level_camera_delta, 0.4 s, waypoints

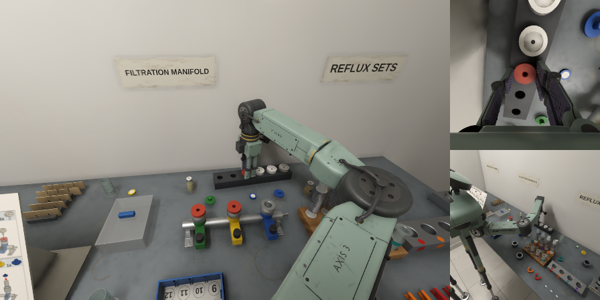R 87 448 529, 0 100 0, 38 0 -93, 38. Base. Camera 1353, 0 55 83, 100 0 0

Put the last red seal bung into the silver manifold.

R501460493500500500492 B500500500
